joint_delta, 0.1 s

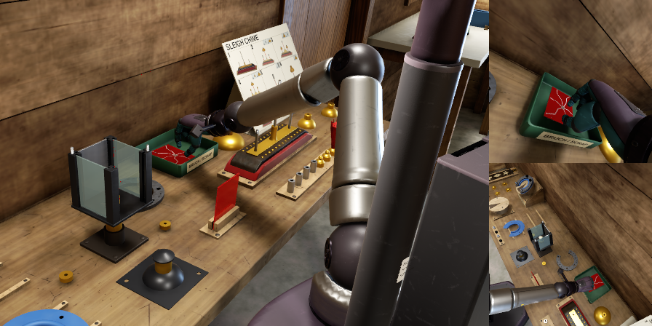R joints 41 51 37 85 -49 -3 15, 735 -118 47, 37 4 -93, 92 10 38, 10, tips 15 29 124, 15 65 125, 6 43 73, -10 41 66, -22 39 59. Torso joints 576. Camera -295 596 665, 65 -60 -46, -64 -76 8

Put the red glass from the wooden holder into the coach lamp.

R511499522494494519499502t500499500i500501500m500500501l500500500
